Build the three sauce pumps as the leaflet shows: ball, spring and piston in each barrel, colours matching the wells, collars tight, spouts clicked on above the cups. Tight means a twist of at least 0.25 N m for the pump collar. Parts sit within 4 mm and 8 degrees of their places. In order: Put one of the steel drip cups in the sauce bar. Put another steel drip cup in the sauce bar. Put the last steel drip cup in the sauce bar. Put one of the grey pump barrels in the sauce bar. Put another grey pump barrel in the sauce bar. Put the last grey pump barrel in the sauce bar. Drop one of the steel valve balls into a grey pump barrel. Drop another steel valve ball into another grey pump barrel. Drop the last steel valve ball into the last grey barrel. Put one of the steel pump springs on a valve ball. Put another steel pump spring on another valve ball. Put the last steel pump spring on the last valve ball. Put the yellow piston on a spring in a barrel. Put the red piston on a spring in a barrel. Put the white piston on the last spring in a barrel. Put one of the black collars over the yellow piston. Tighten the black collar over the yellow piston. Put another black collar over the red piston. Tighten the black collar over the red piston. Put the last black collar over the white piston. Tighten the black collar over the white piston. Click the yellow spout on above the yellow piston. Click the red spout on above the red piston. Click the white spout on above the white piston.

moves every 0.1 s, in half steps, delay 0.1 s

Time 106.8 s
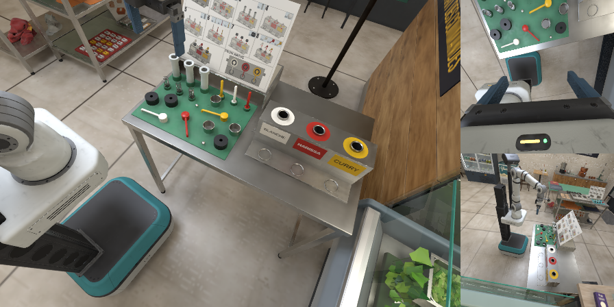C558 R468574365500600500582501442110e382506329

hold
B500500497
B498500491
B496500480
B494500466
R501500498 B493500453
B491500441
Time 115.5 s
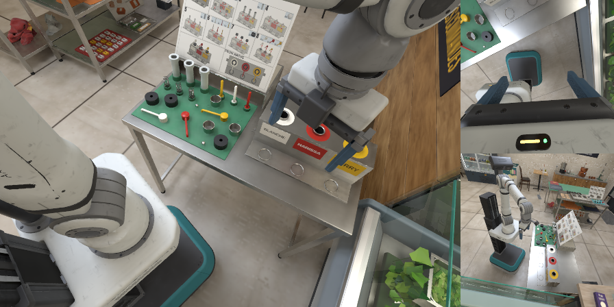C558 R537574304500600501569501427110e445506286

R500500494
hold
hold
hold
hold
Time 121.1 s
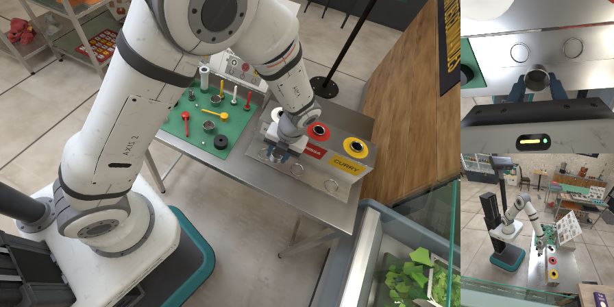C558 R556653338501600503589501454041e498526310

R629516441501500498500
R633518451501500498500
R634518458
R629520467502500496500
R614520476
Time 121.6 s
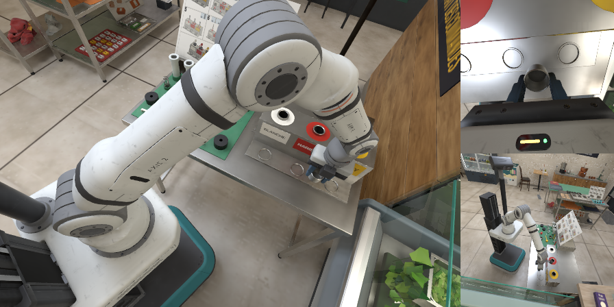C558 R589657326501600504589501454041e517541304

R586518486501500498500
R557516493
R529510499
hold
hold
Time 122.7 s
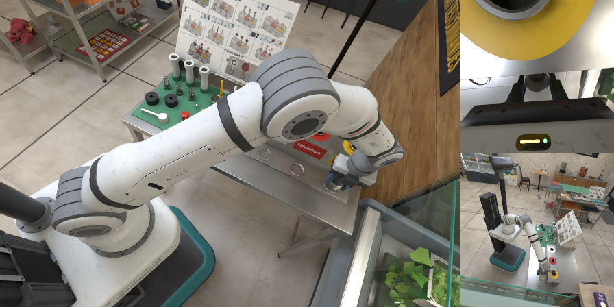C558 R601663325502600504589500454041e525552304

R497516501
R500510500
R500504500
hold
hold
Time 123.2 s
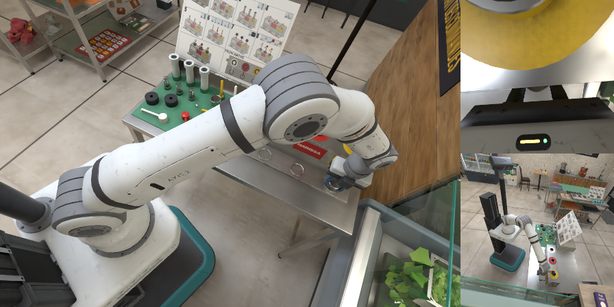C558 R601666325502600504589500454041e526553304

R500498500500500500515
hold
hold
hold
R498488499
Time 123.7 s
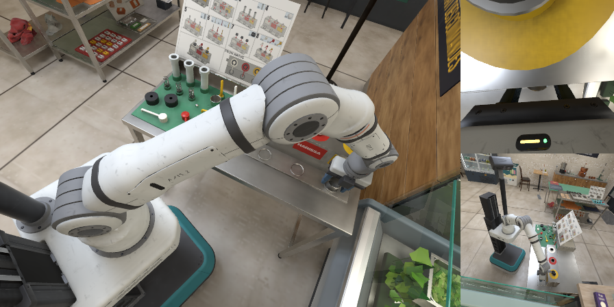C558 R601666325502600504589500454056e526553304

R498468499
R495454502
R487452505
R464456518500500500503
R434462533
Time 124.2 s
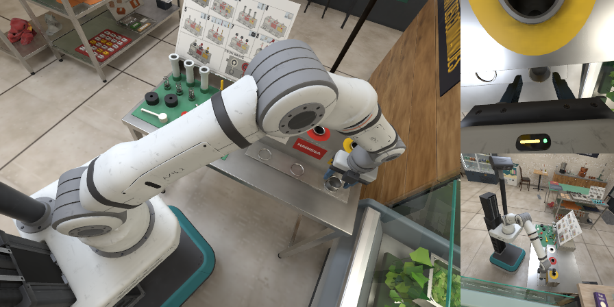C558 R598657326502600504589500454057e521546304

R406470548
R390480556
R385488558499500502500
R381492561
R381494561497500503500
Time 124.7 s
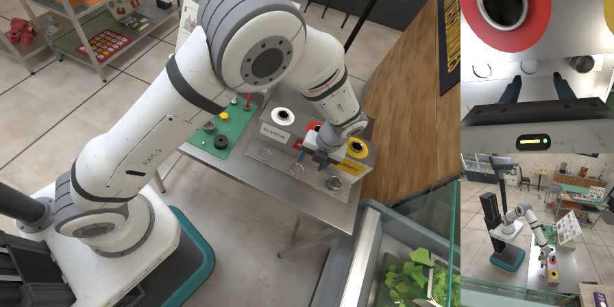C558 R572652340503600504589500454059e505531310

R380496560
R381498561
R382498559
R382498559499500502500
R381500561
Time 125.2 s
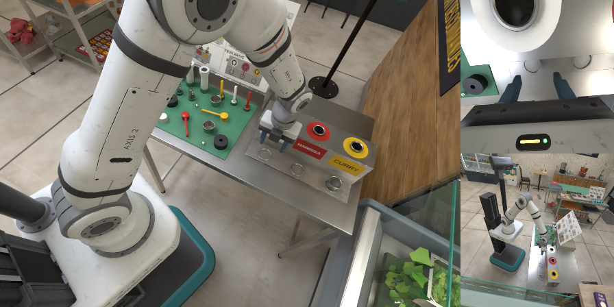C558 R541651355502600502589499454059e489523317

R381502561498500504500
R381504561
R381506561
R381508561499500502500
R387512557
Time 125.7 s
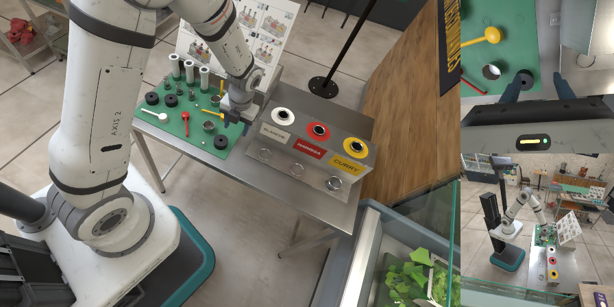C558 R511652370501600500589499454059e475520324

R400518552
R424522542
R450524527
R474520515
hold
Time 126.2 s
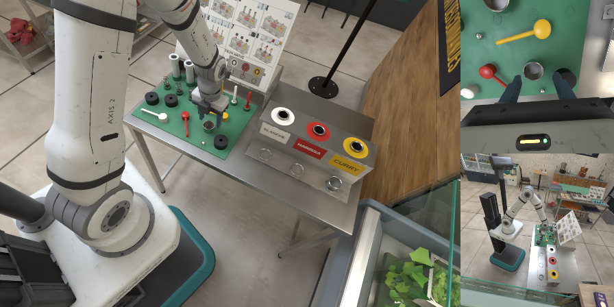C558 R494657378501600500589500454059e469521331

hold
R500500500
hold
R500502500
R498510499
R494522498
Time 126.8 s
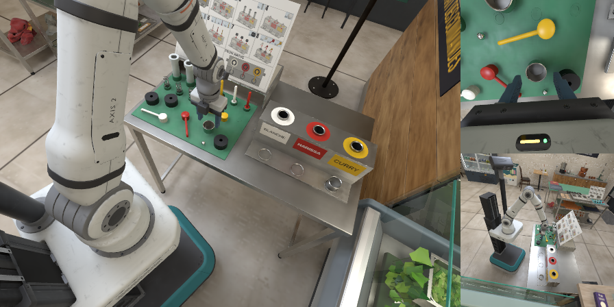C558 R494658378500600500589500454059e469522332

R494534498
R498540499
R500536500
R500526500500498500460
R498514499500498500460
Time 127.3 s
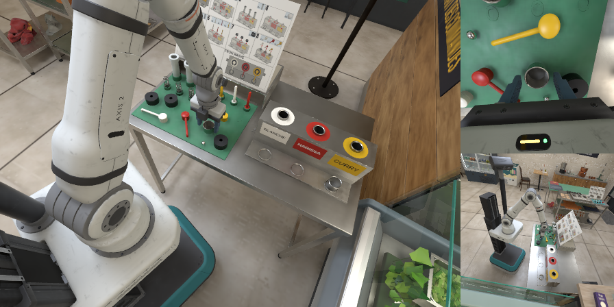C558 R493666378500600500589500454059e472526338

R498506499500500500460
R500500500500500500460
R500498500500500500460
R500500500500500500490
R500496500500500500490
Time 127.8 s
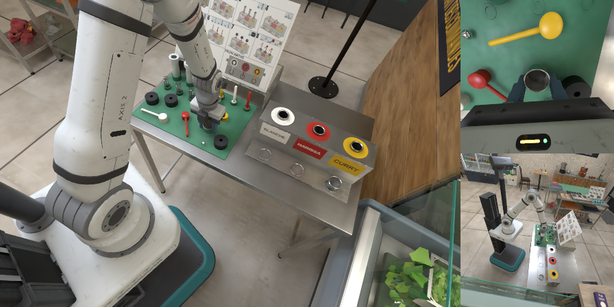C558 R493667378500600500589500454040e472526338

R500478500500500500490
R503458499
R515448491
R536452482
R570462466
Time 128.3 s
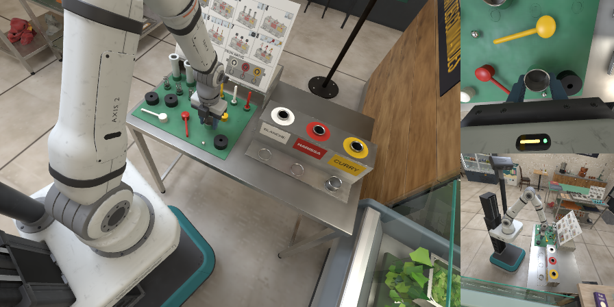C558 R496658377500600500589500454041e470522331

R598472452
R618484441501500498500
R626492438
R626500436502500496500
R626504436
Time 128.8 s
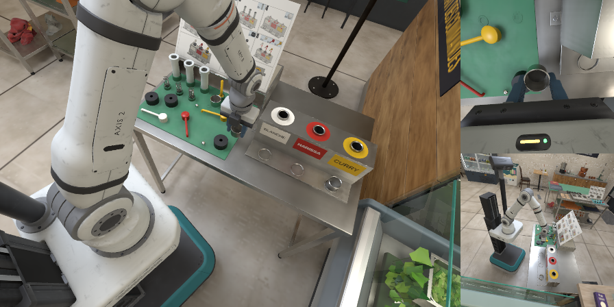C558 R524654363500600502589500454040e483522322

R628506438503500497500
R628508438
R628510436
R626512438501500498500
R617514443
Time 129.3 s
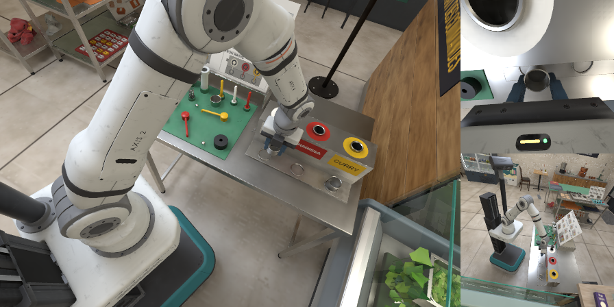C558 R556656348501600504589501454040e500529315

R604516448502500496500
R576518462
R547518476
R522512490
hold
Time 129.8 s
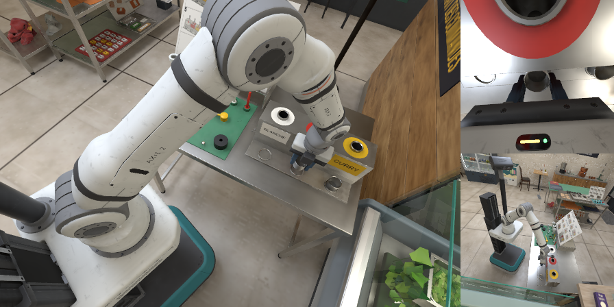C558 R573661340502600505589500455040e510536312

hold
hold
R501508498
R501516498
R500520496
R499518497
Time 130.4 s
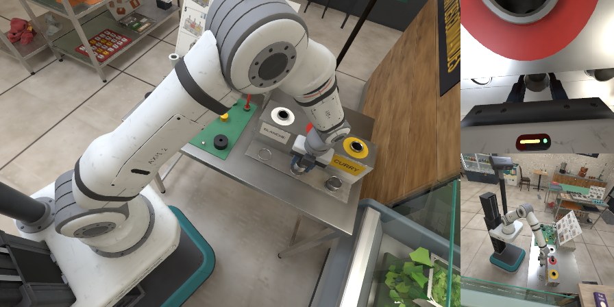C558 R573663339503600505589500455040e511537312

R499516497
R500516500
R500510500
hold
hold
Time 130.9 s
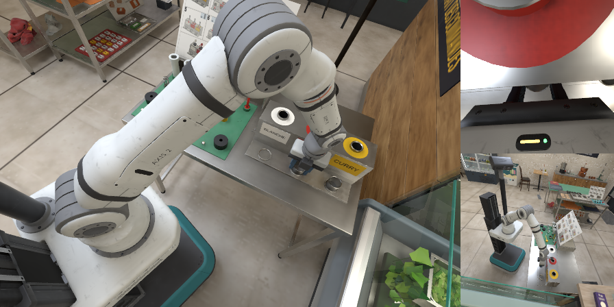C558 R573666339503600505589500454040e513539312

R500500500500500500516
hold
hold
hold
R500496500
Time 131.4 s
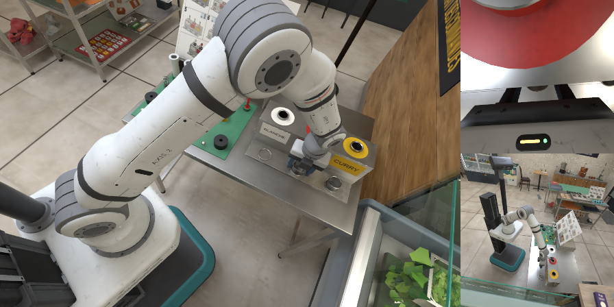C558 R573666339503600505589500454056e513539312

R500478500
R498458499
R490448502
R475452507
R445460523
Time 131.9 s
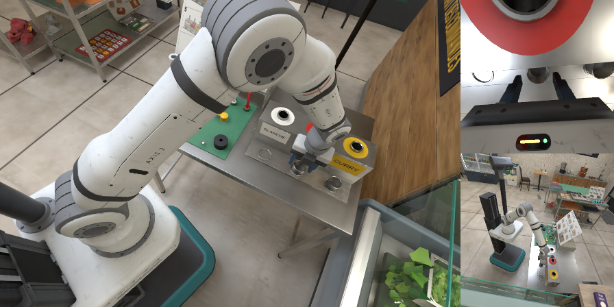C558 R571657340503600505589500454056e507534311

R414466536
R392474550
R385484558502500501500
R385492567
R387494574
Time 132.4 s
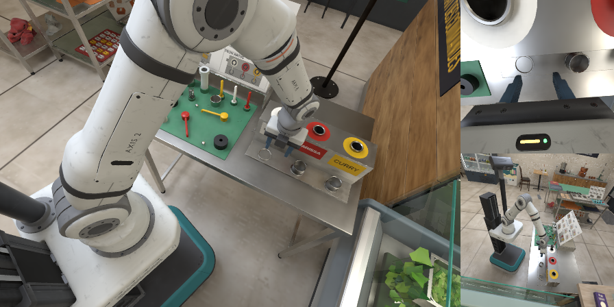C558 R546652352503600505589500454056e491524315

R392496583502500501500
R398496588
R404498594503500499500
R408500600
R414502607
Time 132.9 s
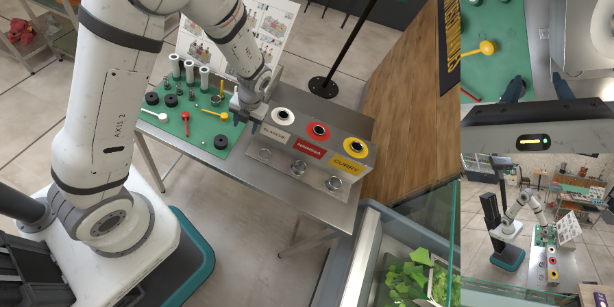C558 R521651374504600506589499454056e478521324

R422502610504500502500
R430506616
R436510618
R447516612
R457520597
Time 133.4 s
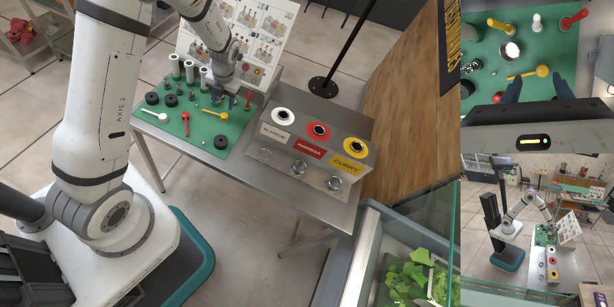C558 R503653402504600507589500454056e471527339

R473524569
R485526541
R494516519
R498506506503500499500
R500500500
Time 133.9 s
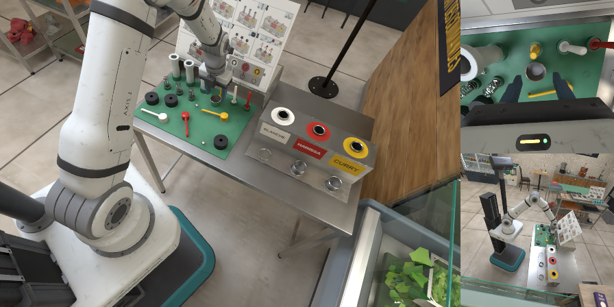C558 R499657412504600507589500454056e471532347

hold
hold
R496510498
R494522498
R494534500
R499538502
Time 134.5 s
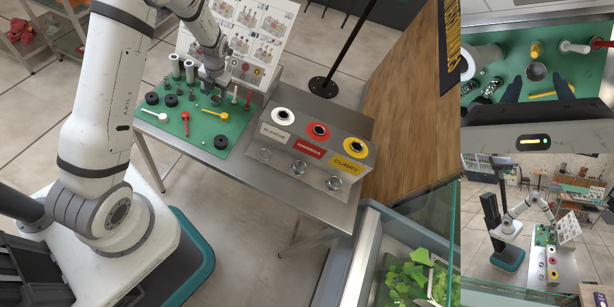C558 R498660411504600508589500454056e471534349

R501536503
R501528503500500500460
R499514502500500500460
R500504500500500500460
R500500500500500500460
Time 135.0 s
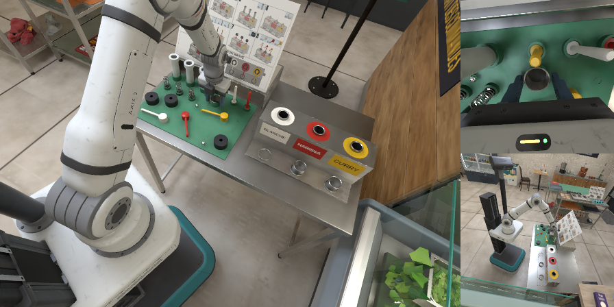C558 R498667412504600508589500454044e472537352

R500500500500500500490
R500500500500500500490
R500496500500500500490
R499480497500500500490
R498462495
R500454485
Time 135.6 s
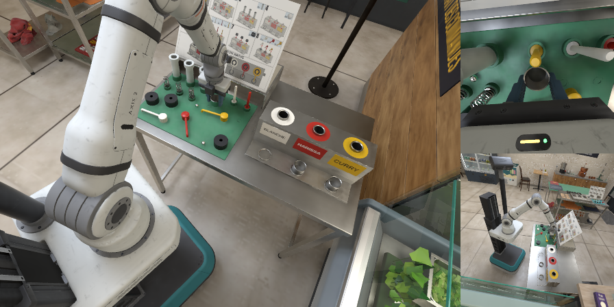C558 R498665412504600508589500454041e471535350

R503458471
R510466439
R520474406
R531482385
R541490381
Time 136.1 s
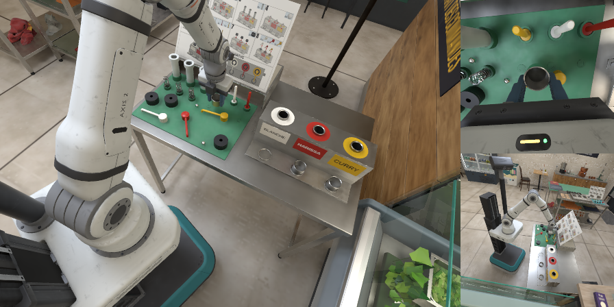C558 R501656397504600508589500454041e472525337

R553498383
R567502387
R581506395
R591508406
R601510419
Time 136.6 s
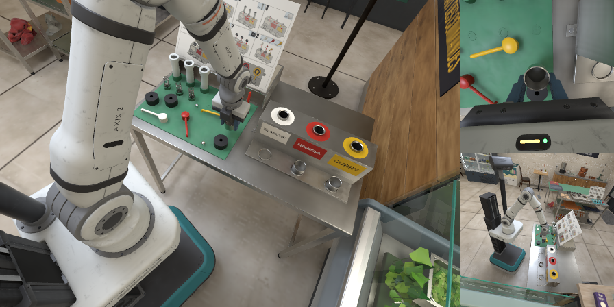C558 R517656370504600508589501454041e480521323

R606512427
R604512442
R594512457
R572512474
R546512484
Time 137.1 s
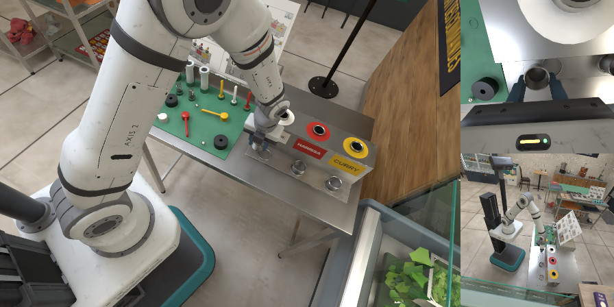C558 R542659355504600508589501454041e494526318

R523508492
hold
hold
hold
R500506500
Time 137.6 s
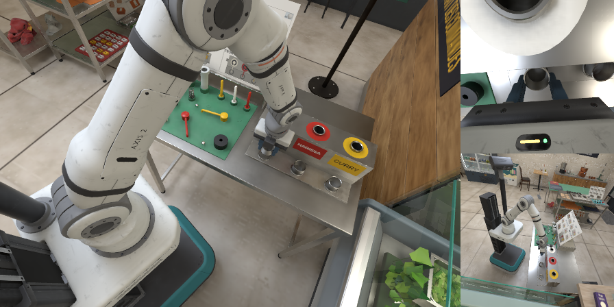C558 R546660353504600508589500454041e496527318

R498514499
R498520499
R498520499
R500518500
R500514500
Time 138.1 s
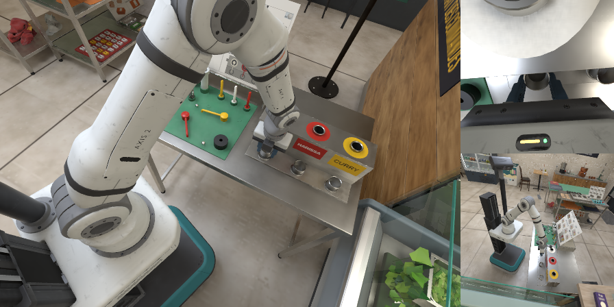C558 R546665353504600508589500454041e498530320

R500508500
hold
hold
hold
R502500501500500500515
hold
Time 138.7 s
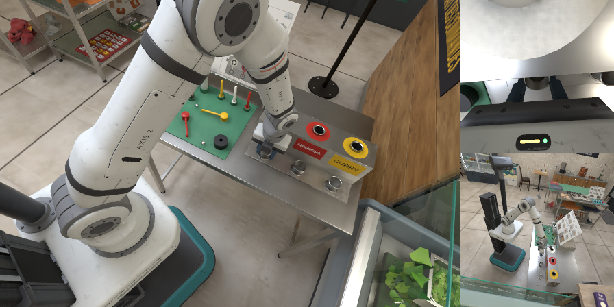C558 R545666353504600508589500454041e499530320

hold
hold
R500496500
R500480500
R497460501
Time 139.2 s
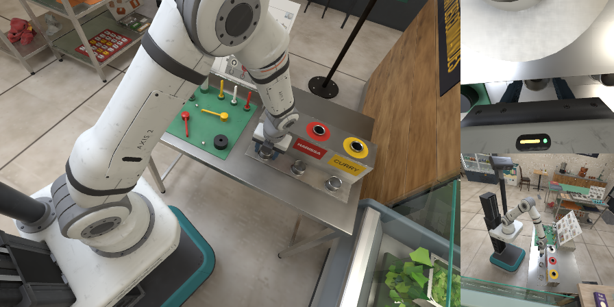C558 R546666353504600508589500454056e498530319

R491448505
R478446510
R454448526
R425450545
R406456560497500501500
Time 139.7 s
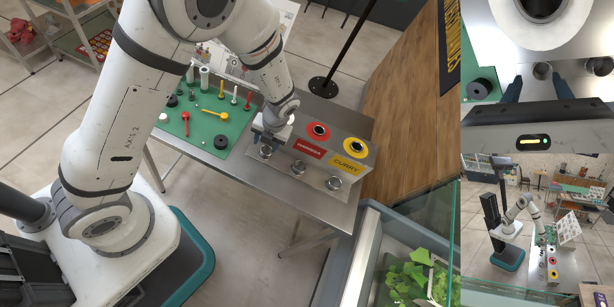C558 R539653357504600508589500454056e486522317

R399462571
R402466578497500503500
R406468584497500503500
R412470591497500503500
R416472597497500503500
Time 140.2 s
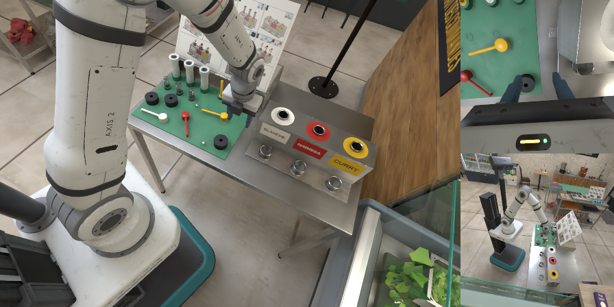C558 R515644375503600505589499454056e472518322

R423474602
R429476607498500504500
R438476613497500503500
R444478618497500503500
R452482621497500503500
